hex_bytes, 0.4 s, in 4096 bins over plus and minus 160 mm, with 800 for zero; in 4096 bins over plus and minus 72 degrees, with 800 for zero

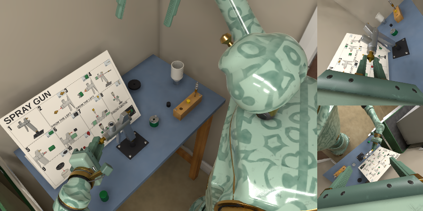R -31 351 539, -28 90 -34, -87 -39 -31, 110. L -190 735 441, 13 26 96, 31 91 -29, 19. Base. Camera 905, 0 78 63, 100 0 0

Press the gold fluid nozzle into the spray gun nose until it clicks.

80080080080080080000085B7E788D9727FD9E0FFF7FF805801
